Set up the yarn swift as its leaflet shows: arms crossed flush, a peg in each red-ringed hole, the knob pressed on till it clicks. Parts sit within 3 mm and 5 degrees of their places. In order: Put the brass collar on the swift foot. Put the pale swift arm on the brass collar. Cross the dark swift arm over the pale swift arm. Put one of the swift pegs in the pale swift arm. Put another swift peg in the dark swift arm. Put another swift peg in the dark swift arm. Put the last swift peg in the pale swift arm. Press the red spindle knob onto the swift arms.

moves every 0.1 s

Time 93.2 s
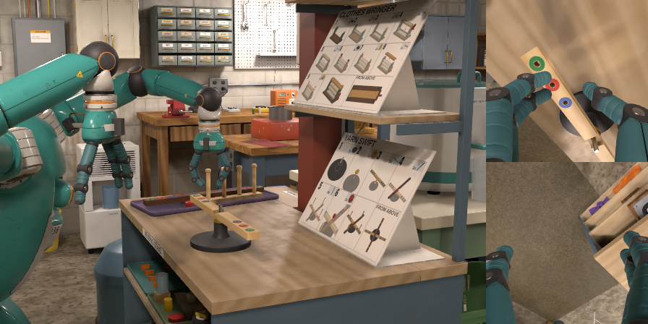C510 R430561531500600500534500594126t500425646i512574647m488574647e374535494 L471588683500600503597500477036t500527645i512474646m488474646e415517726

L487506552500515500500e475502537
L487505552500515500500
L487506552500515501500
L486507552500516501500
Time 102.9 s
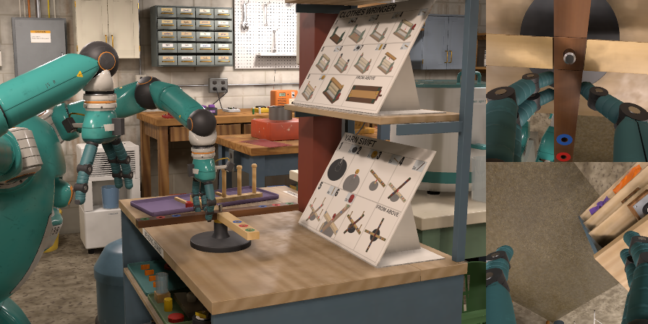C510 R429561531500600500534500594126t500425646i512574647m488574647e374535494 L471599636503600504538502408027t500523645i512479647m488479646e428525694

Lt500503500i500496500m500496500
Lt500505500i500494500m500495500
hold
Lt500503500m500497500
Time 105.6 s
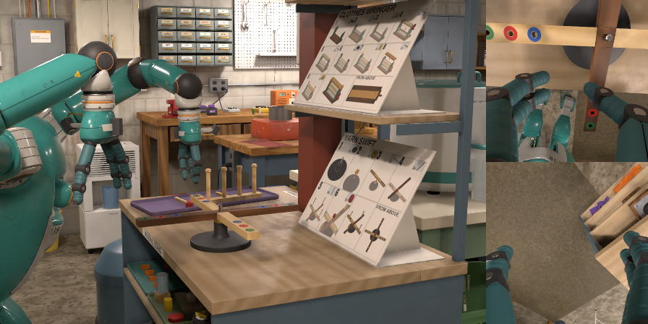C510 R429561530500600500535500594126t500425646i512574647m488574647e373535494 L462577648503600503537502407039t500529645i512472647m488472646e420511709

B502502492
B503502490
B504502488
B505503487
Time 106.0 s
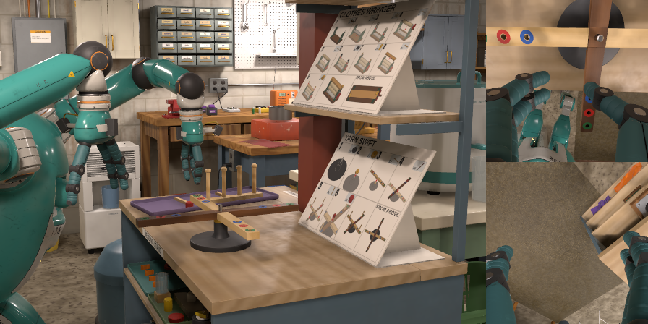C510 R427561528500600500538500592126t500425646i512574647m488574647e370535495 L464577646503600503534502406039t500529645i512472647m488472646e423511708

B505503486
B505503485
B505504484
B505504484
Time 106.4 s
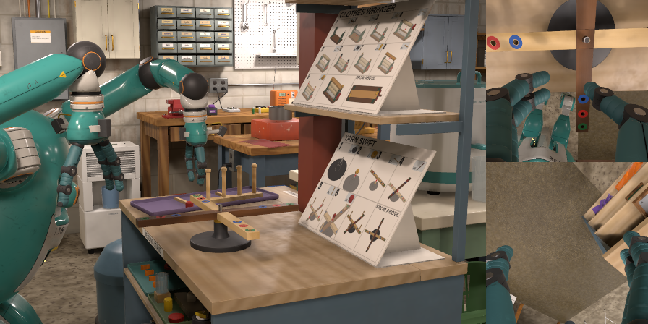C510 R424561526500600500542500591126t500425646i512574647m488574647e366535495 L466577642503600503530502405039t500529645i512472647m488472646e429511706

B505504483
B505504482
B506504482
B506503483
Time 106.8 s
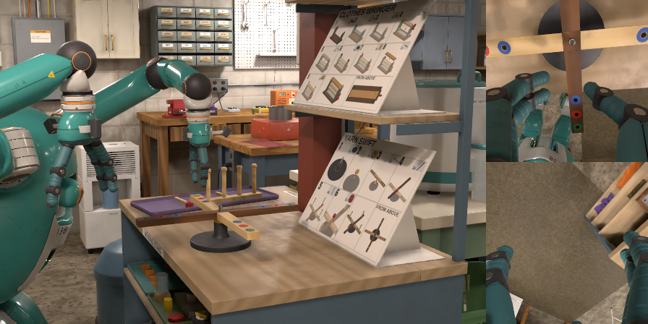C510 R421561524500600500547500588126t500425646i512574647m488574647e361535496 L469577637503600503525502403039t500529645i512472647m488472646e435511703

B506503483
B505504483
B505504484
B505503485
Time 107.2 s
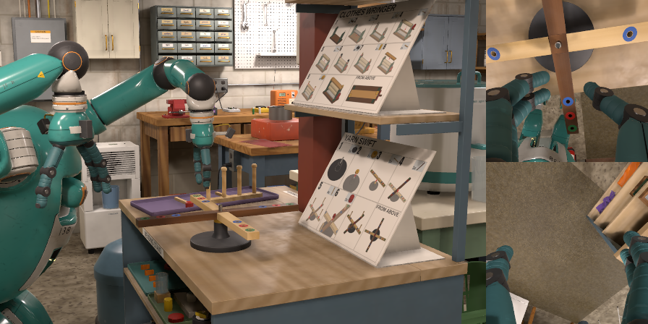C510 R418561522500600500551500586126t500425646i512574647m488574647e356535497 L471577633503600503520502402039t500529645i512472647m488472646e440511700

B505503485
B505503486
B504503488
B503503490
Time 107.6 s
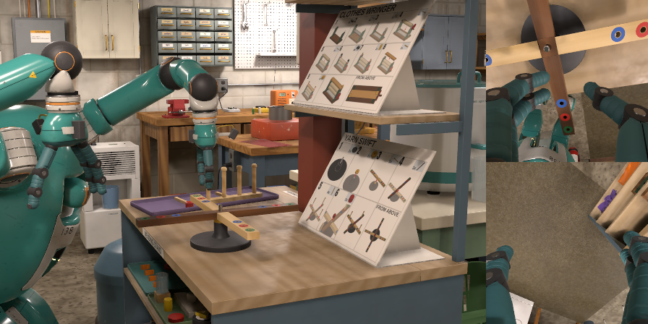C510 R415561521500600500555500584126t500425646i512574647m488574647e353535498 L473577629503600503516502401039t500529645i512472647m488472646e445511697

B503502491
B503501492
B502501493
B501501495
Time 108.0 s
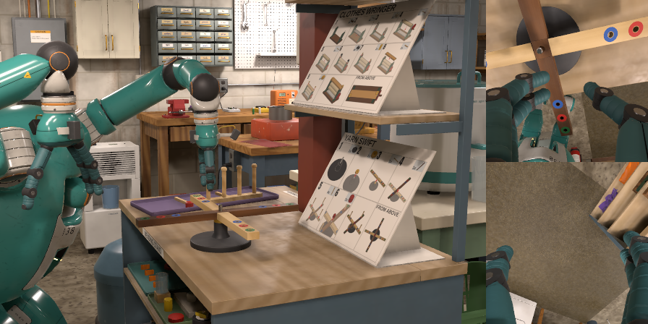C510 R414561520500600500557500582126t500425646i512574647m488574647e351535499 L474577626503600503514502401039t500529645i512472647m488472646e448511696

hold
hold
B501501499
B501501498
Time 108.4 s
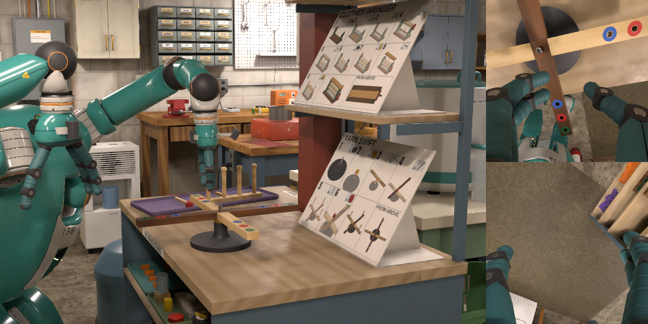C510 R413561520500600500557500582126t500425646i512574647m488574647e350535499 L474577626504600503513502401039t500529645i512472647m488472646e448511695

B501501497
B501501496
B501501495
B502501494
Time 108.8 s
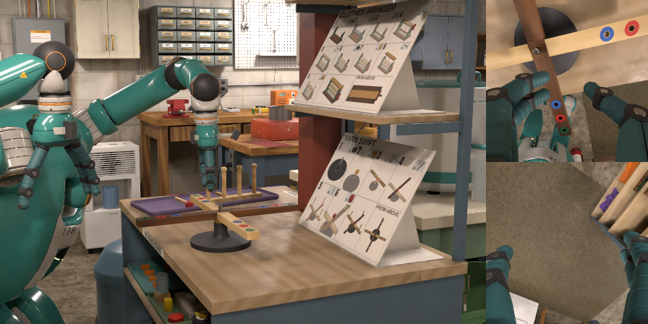C510 R412561519500600500558500581126t500425646i512574647m488574647e349535499 L475577625504600503512502401039t500529645i512472647m488472646e450511695

B502501494
B502501493
B503502492
B503502492
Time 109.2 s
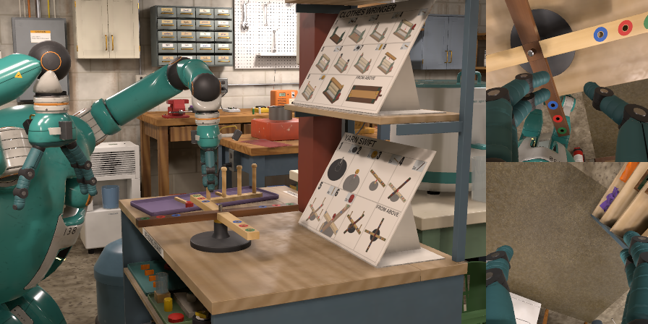C510 R411561518500600500560500580126t500425646i512574647m488574647e347535500 L475577623504600503510502400039t500529645i512472647m488472646e452511693

B503502492
B503502492
B503502491
B502502491
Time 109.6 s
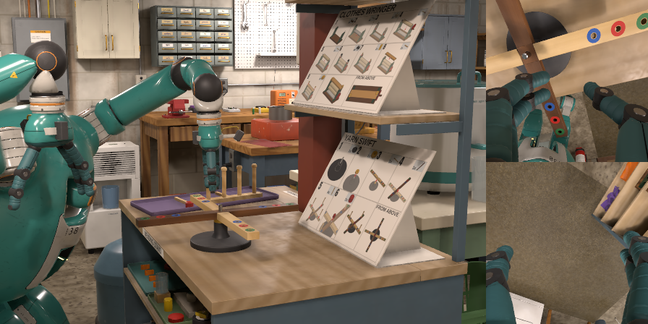C510 R409561518500600500562500579126t500425646i512574647m488574647e345535501 L477577620504600503507502400039t500529645i512472647m488472646e455511691

B502502492
B503501493
B503501493
B502501493
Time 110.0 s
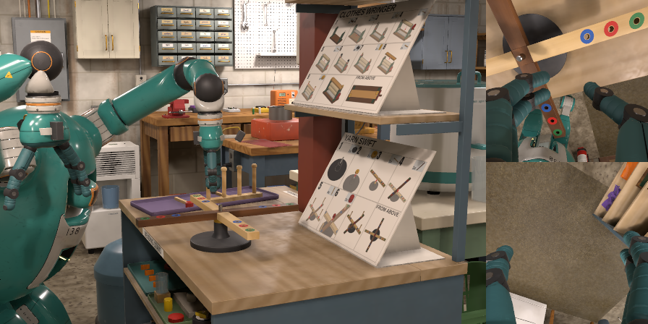C510 R408561517500600500564500577126t500425646i512574647m488574647e343535501 L477577618504600502505502400039t500529645i512472647m488472646e457511689

B501502494
B501502495
B501501496
B501500497
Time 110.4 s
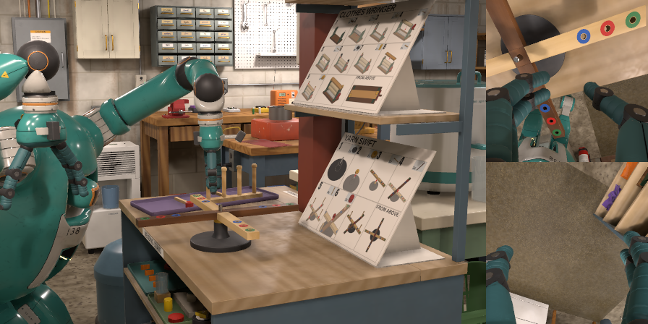C510 R406561517500600500565500576126t500425646i512574647m488574647e341535502 L478577617504600502503502400039t500529645i512472647m488472646e458511688

hold
hold
hold
hold
hold
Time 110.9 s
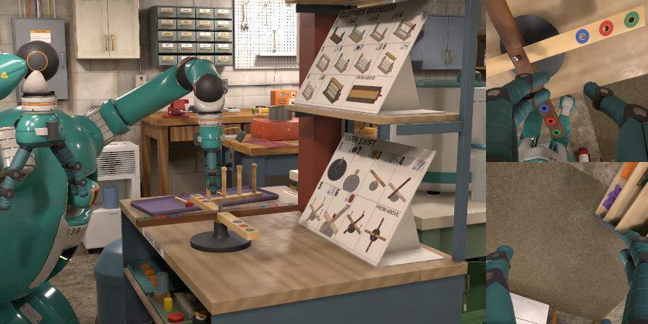C510 R406561517500600500565500576126t500425646i512574647m488574647e341535502 L478577617504600502503502400039t500529645i512472647m488472646e459511688

L499500511t500497500i500504500m500503500
L498500523t500495500i500505500m500505500
L498499537i500505500
L497499547t500498500i500501500m500501500
